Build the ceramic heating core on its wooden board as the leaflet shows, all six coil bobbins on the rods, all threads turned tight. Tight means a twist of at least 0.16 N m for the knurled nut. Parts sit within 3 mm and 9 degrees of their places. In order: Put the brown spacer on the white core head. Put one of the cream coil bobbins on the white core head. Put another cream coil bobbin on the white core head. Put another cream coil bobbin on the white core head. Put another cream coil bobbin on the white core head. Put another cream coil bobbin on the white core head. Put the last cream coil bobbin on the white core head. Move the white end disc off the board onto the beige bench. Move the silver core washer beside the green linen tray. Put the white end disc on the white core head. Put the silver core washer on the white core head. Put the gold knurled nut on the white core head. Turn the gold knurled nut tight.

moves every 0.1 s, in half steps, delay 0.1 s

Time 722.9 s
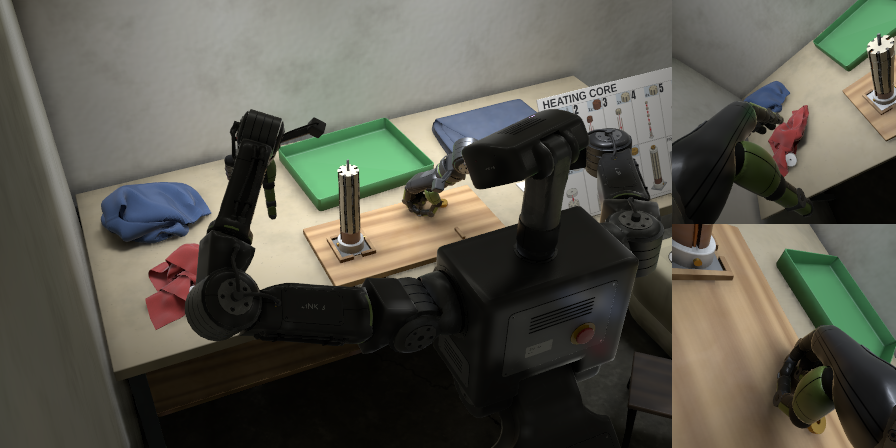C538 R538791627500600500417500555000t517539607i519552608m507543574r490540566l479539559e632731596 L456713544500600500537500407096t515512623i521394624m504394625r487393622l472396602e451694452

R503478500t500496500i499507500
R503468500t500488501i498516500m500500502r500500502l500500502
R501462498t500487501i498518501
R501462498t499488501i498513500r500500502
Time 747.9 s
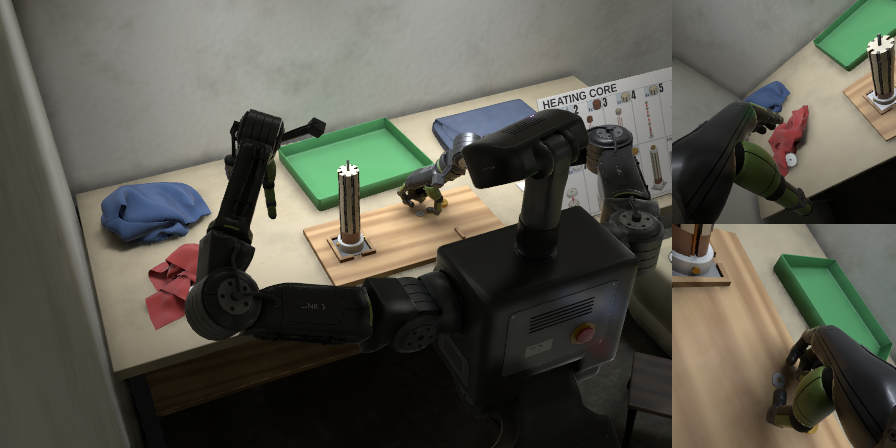C538 R538789627500600500417500555018t517524606i517570607m506543574r490540566l478539560e632729596 L456713544500600500537500407096t515512623i521394624m504394625r487393622l472396602e451694452

R501506498
R503500500
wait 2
Rt500505500i500495500
hold
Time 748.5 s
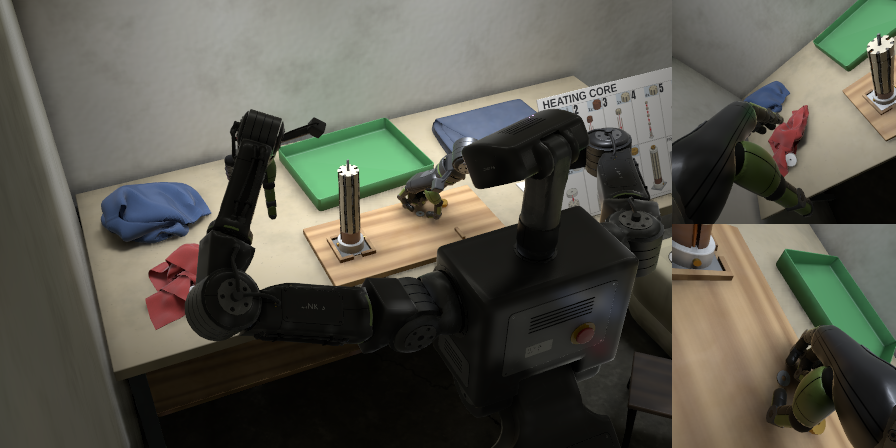C538 R538791627500600500417500555018t517524606i517570607m506543574r490540566l478539560e631731596 L456713544500600500537500407096t515512623i521394624m504394625r487393622l472396602e451694452

Ri501495500
Ri501495500
Ri501495500
Rt500501500i500495500
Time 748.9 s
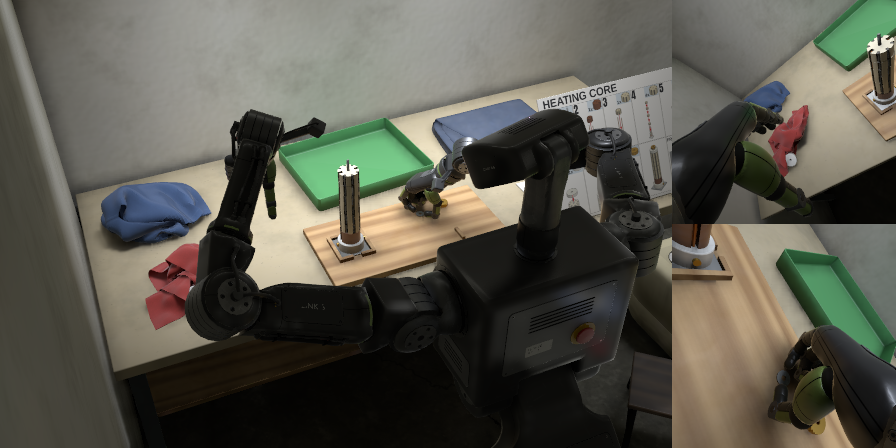C538 R538791627500600500417500555010t517529606i518564608m506543574r490540566l478539560e631731596 L456713544500600500537500407096t515512623i521394624m504394625r487393622l472396602e451694452

Rt500503500i500495500
Rt500504500i500495500
Rt501504500i501495500
Rt501504500i501495500
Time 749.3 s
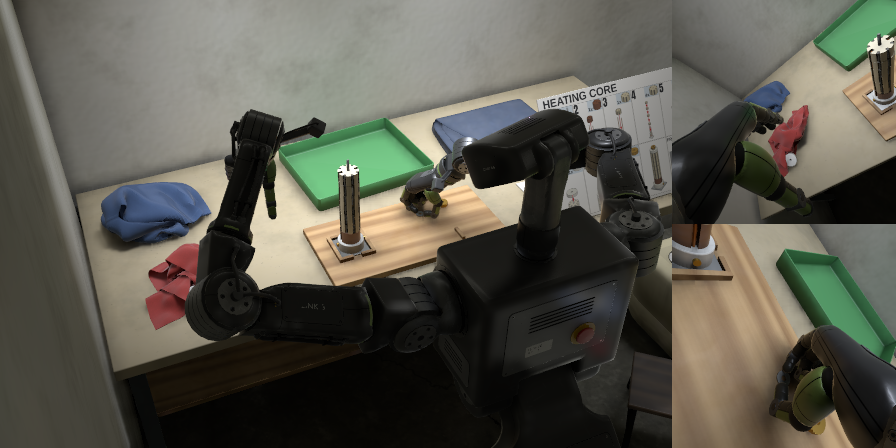C538 R538791627500600500417500555004t517532607i518558608m506543574r490540566l478539560e631731596 L456713544500600500537500407096t515512623i521394624m504394625r487393622l472396602e451694452

Rt500503500i500495500
Rt500503500i500495500
Rt500503500
Rt500503500
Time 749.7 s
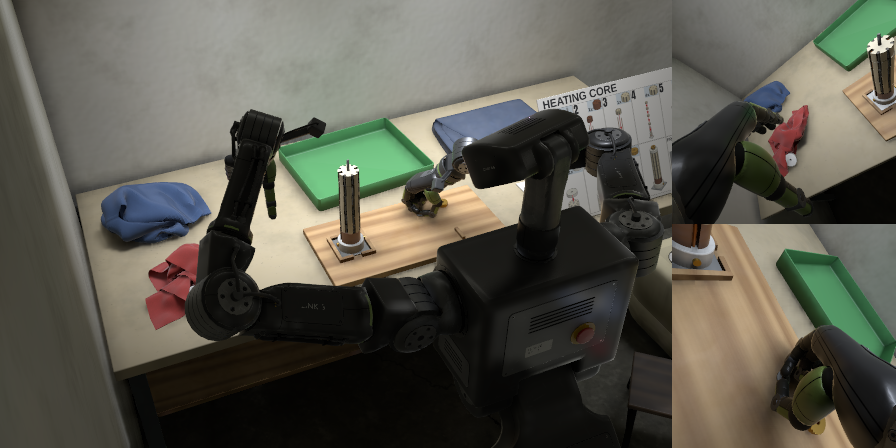C538 R538791627500600500417500555000t518536607i519552608m506543574r490540566l478539560e631731596 L456713544500600500537500407096t515512623i521394624m504394625r487393622l472396602e451694452

Rt500504500
Rt500504500
Rt500505500
Rt500501499i500498499
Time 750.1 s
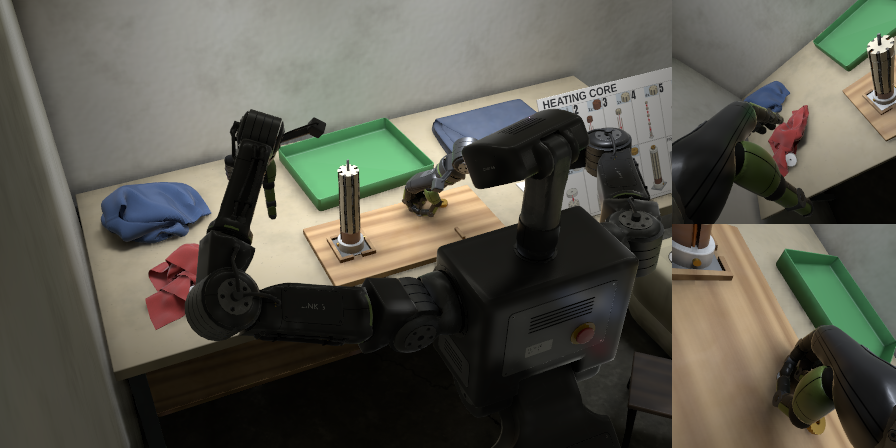C538 R538791627500600500417500555000t517540607i519552609m506543574r490540566l478539560e631731596 L456713544500600500537500407096t515512623i521394624m504394625r487393622l472396602e451694452

Rt500502498i500497498m500500499r500500498l501500498
R501496498i501497498m500500498
R501484498t500498499i500502499
R503472500t500490500i499512500m500501500r499500500l500500501
R503464500t500486501i498516500m500500502r500500501
